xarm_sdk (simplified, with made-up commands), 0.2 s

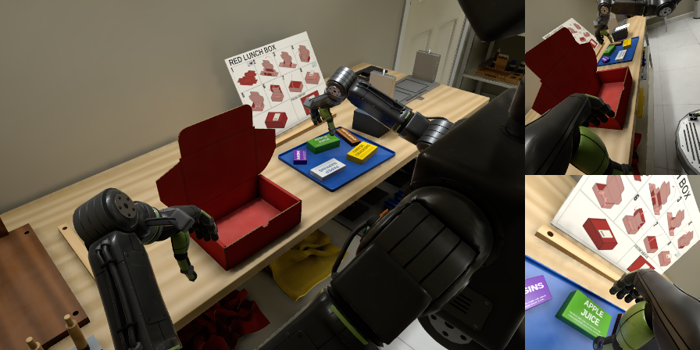R 624 -351 883, -5 -23 -97, 96 -27 1, 67, tips 15 6 124, 21 88 126, 4 88 125, -13 89 122, -27 90 109. L 378 291 961, -18 -20 -96, -51 85 -8, 75, tips 15 -1 124, 21 -92 125, 4 -91 125, -12 -92 122, -27 -93 108. Base. Camera -67 532 1482, 61 -54 -58, -68 -74 -3
right.set_servo_cartesian([624.0, -351.4, 883.2, 179.3, 13.5, 74.3])
right.set_gripper_position(597)
right.move_thumb(14.7, 5.6, 124.5)
right.move_index(20.7, 87.9, 125.6)
right.move_middle(4.3, 88.1, 125.1)
right.move_ring(-12.6, 89.2, 122.0)
right.move_little(-27.3, 90.2, 108.9)
left.set_servo_cartesian([378.4, 290.6, 960.6, -175.0, -15.2, -150.3])
left.set_gripper_position(665)
left.move_thumb(15.2, -1.5, 124.5)
left.move_index(21.3, -91.8, 125.0)
left.move_middle(3.6, -91.3, 125.2)
left.move_ring(-12.3, -92.5, 122.1)
left.move_little(-27.4, -93.5, 107.6)
base.move(0.0, 0.0, 0.0)

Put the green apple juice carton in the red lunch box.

right.set_servo_cartesian([623.0, -350.9, 876.4, 179.2, 13.4, 74.3])
right.set_gripper_position(591)
right.move_thumb(14.7, 6.6, 124.5)
right.move_index(20.7, 88.3, 125.5)
right.move_middle(4.3, 88.2, 125.2)
right.move_ring(-12.6, 89.0, 122.0)
right.move_little(-27.5, 90.0, 108.4)
left.set_servo_cartesian([378.5, 290.5, 960.7, -174.9, -15.2, -150.3])
left.set_gripper_position(660)
left.move_thumb(15.2, -2.3, 124.0)
left.move_middle(3.6, -91.4, 125.2)
left.move_ring(-13.1, -92.4, 121.9)
left.move_little(-27.4, -93.2, 108.5)
base.move(0.0, 0.2, 0.0)
